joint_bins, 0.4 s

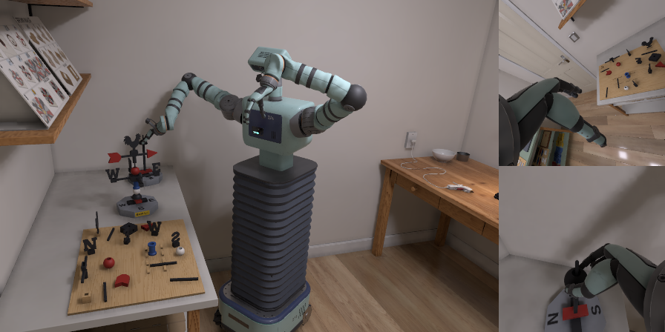R joints 54 113 -84 124 75 -102 -139, 300 -618 216, 48 -45 -75, -67 -74 1, 23, tips 14 14 105, 13 61 105, 5 38 55. L joints 117 81 -68 116 130 -109 98, 421 199 502, 0 0 -100, -100 0 0, 81, tips 13 10 103, 18 -89 104, 3 -90 105. Torso joints 299. Base. Camera 1469 1008 807, -74 -58 -34, -63 78 4

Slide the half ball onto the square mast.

126 125 127 126 125 129 130 26 128 128 128 128 128 128 128 128 128 128 128 128 128 128 128 128 255 128 128 128 128 128 128 128 128 128 128 128 128 128
